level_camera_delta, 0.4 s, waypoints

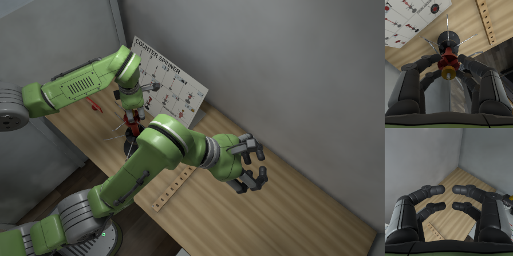R 193 537 164, 82 58 3, 3 0 -100, 11, tips 19 -14 130, 18 14 130, -18 14 131, -18 -14 131. L -134 782 425, 0 100 0, 27 0 -96, 32, tips 18 24 147, 18 -23 147, -18 -21 146, -18 21 146. Base. Camera 1938, 7 90 43, 100 -8 0

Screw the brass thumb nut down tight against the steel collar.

R500500500500501500500t500500500i500500500m500500499r500500499 L498499502500487500510t500504500i500495500m500497499r500502498 B500500500
